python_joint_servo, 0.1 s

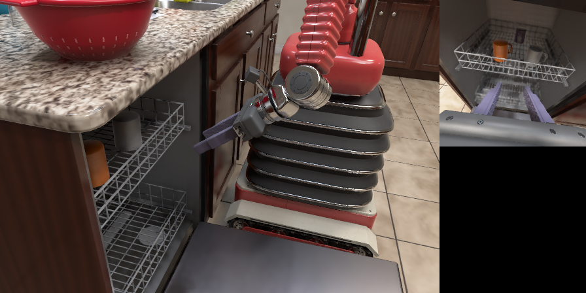R joints -86 59 88 -70 57 139, 278 616 119, 79 0 -61, 1 -100 0, 59. Camera 58 1279 533, 23 -82 -52, -96 -28 3
arm.servo_j([-1.504, 1.031, 1.528, -1.222, 1.001, 2.428])
arm.gripper.move(0.059)

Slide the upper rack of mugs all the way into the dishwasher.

arm.servo_j([-1.540, 1.006, 1.539, -1.189, 1.032, 2.417])
arm.gripper.move(0.099)
